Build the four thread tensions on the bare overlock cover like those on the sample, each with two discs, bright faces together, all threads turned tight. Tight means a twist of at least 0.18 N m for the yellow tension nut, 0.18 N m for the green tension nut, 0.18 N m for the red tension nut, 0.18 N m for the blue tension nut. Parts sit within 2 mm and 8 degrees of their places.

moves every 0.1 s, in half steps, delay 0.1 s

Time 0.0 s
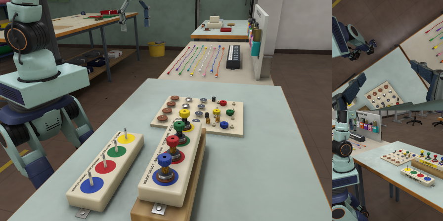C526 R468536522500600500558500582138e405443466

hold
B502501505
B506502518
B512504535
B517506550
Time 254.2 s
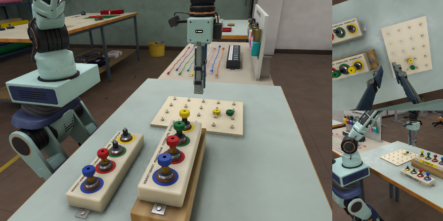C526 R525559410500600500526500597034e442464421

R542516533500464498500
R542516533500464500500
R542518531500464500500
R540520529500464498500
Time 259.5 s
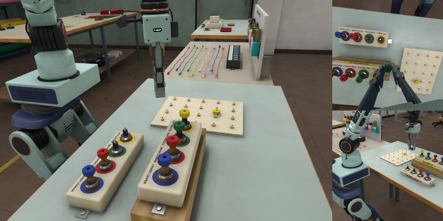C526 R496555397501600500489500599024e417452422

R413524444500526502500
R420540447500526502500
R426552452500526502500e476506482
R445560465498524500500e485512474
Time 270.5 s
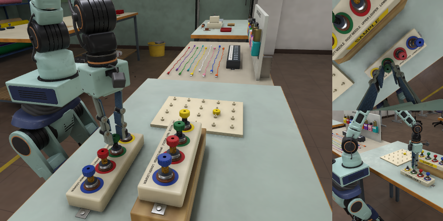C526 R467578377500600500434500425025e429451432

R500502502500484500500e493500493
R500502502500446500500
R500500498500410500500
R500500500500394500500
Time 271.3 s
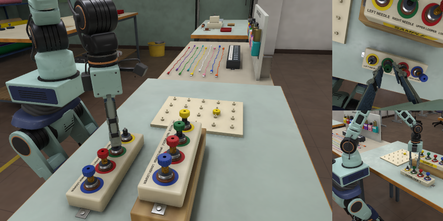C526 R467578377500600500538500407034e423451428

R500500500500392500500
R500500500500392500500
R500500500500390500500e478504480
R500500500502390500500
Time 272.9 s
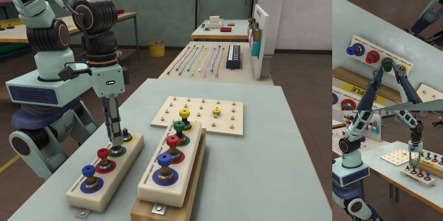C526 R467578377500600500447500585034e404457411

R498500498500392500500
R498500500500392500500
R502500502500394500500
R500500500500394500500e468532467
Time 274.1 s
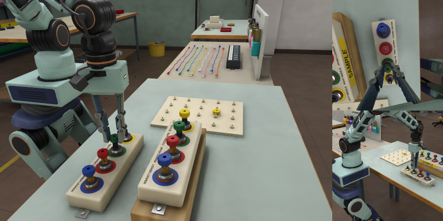C526 R466578377500600500402500522025e396463404

R502500502500608500500
R502500502500608500500
R504500501500610500500
R504500501500610500500e526486522
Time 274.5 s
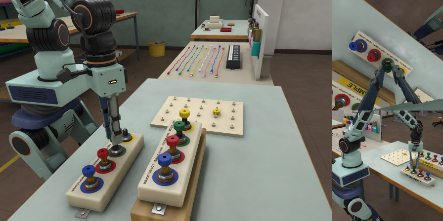C526 R466578377500600500451500587025e402458410

R504500501500610500500
R504500499500608500500
R504500499500608500500
R504500499500610498500
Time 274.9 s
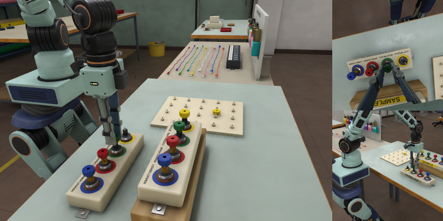C526 R466578377499600500531500595025e408455416

R504500499500612498500
R504500497500608500500e521496515
R504500497500608500500
R504500497498610500500
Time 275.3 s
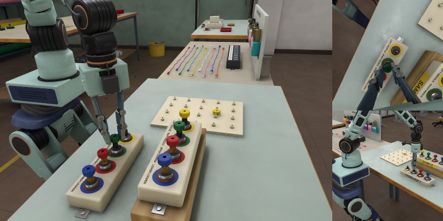C526 R466578377500600501592500539025e414453420

R502500498498608500500
R502500498500610500500
R502500498500610500500e516498511
R502500498498610500500
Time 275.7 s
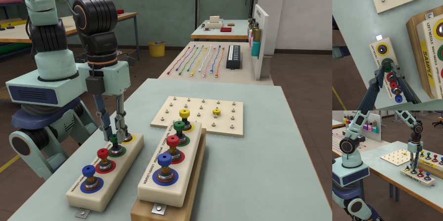C526 R467578377500600501591500458025e419452424

R500500498498608500500
R500500498500610500500
R500500498500608500500
R500500500500608500500e514500512
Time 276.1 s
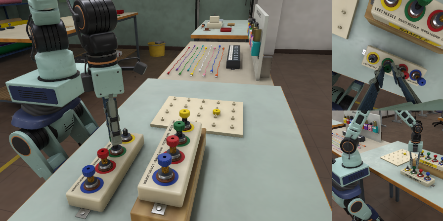C526 R467578377500600500530500405025e423451427

R498500500500610502500
R498500500500610502500
R498500500500602502500
R498500502500562500500
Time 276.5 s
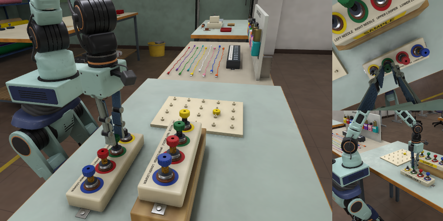C526 R467578377500600501449501414025e427451430

R498500502498522500500
hold
hold
R500502502502494502509
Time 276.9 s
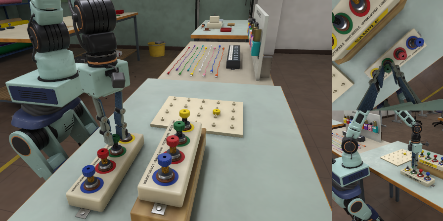C526 R467578377500600500434500425025e428451432

R500502502502482502500
R500502500500446500500
R500500500500410500500e479498485
R500500500500394500500
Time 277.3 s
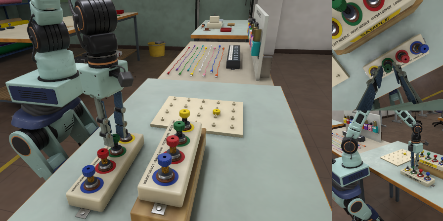C526 R467579377500600500458500409034e428451431

R500500498500392500500
R500500500500392500500
R500500500500394500500
R500500500500392500500
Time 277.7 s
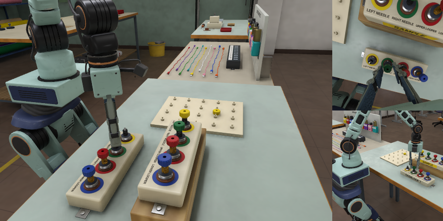C526 R467578377499600500528500404034e424451428

R500500500500390500500e476502480
R500500500502392500500
R498500500502392500500
R500500500500394500500
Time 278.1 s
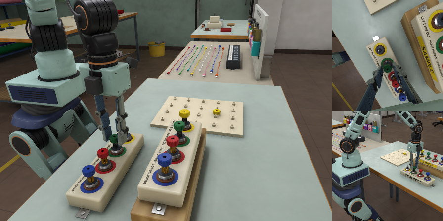C526 R467578377500600500594500466034e419452424

R500500500500392500500
R500500500500390500500
R500500500500392500500e474508480
R500500500500392500500
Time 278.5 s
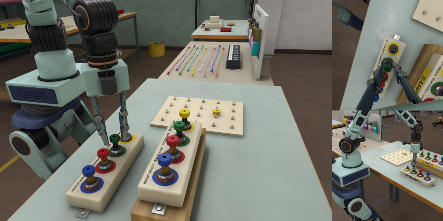C526 R467578377500600500593500536034e415452421

R500500498502392500500
R500500500500392500500
R500500500500392500500
R500500500500392500500e471514473
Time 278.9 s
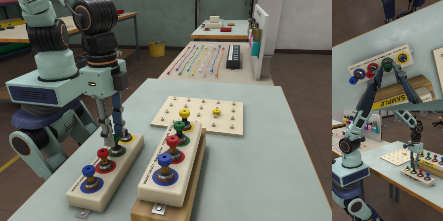C526 R467579377500600500536500593034e410454417

R502500500500394500500
R500500500500392500500
R500500500500392500500
R500500500500392500500e468522469
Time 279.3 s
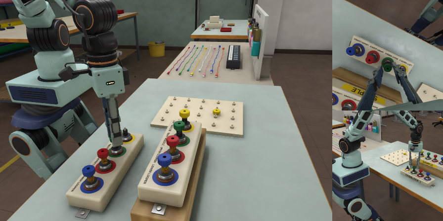C526 R467578377500600500456500590034e404457411

R500500500500394500500
R500500498500392500500
R500500500500390500500
R498500500500394500500
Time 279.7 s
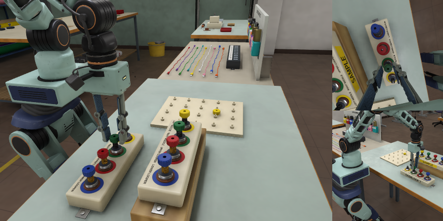C526 R467578377500600500402500519034e397462405

R498500500500398500488e468532469
R500500500500434500500
R502502500500480500500
R500502502500538500500
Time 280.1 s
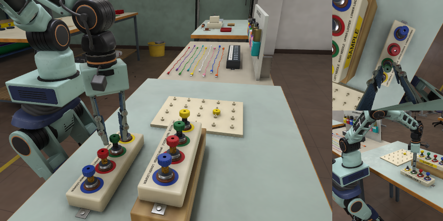C526 R467578377500600500408500460034e391468399

R500500500500586500500
R500500500500606500500
R500500500500610500500
R502500500500610500500e527476528
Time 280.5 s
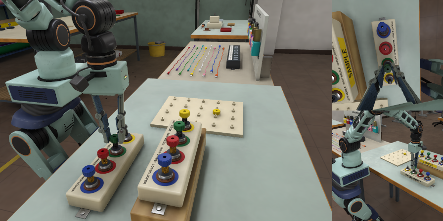C526 R466579377500600500402500522025e396463404

R502500502500610500500
R502500502500608500500
R502500500500608500500
R502500500500610500500
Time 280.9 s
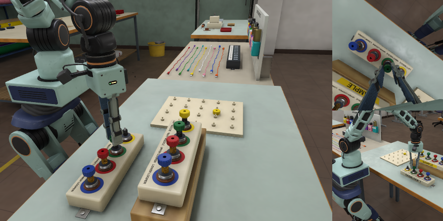C526 R466579377500600500451500587025e402458410

R504500499500610500500e526488522
R504500499500610500500
R504500499500608500500
R504500499500610500500
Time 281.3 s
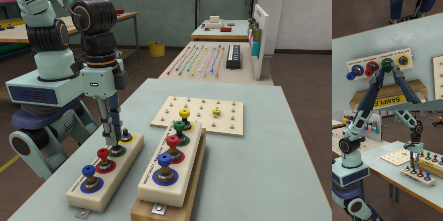C526 R466579377500600500533500595025e408455415

R504500499500608500500
R504500499500610500500e519494517
R502500498500610500500
R502500498500610500500
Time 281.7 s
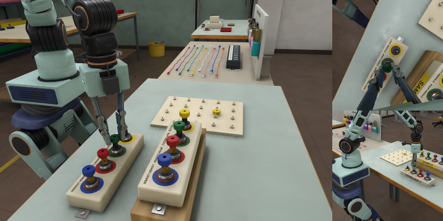C526 R466579377500600500592500540025e414453420

R502500498498610500500
R502500498498610500500
R502500498500610500500e517496513
R502500498500608500500
